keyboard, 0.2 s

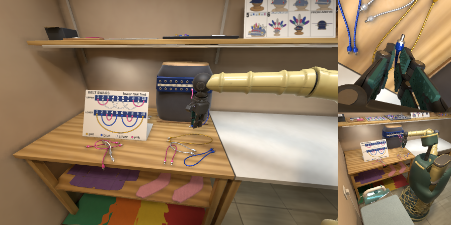R 150 355 536, 1 99 11, -32 -10 94, 11. Head -9 28. Camera 1290, 0 47 88, 100 0 0

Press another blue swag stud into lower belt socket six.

> a6 r23 w4 i3 e19 j2 x11
